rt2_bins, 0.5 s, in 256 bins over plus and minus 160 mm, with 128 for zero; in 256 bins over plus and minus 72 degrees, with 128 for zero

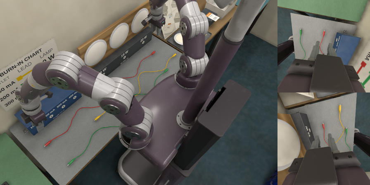R 427 -428 208, -1 -18 -98, -100 1 1, 30. L 424 415 209, 0 17 -98, 100 -2 0, 30. Base. Camera -132 469 1118, 32 -45 -84, -76 -65 6

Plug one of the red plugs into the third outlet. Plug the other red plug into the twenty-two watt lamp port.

0 128 128 95 128 128 128 174 127 128 95 128 128 128 174 128 128 128
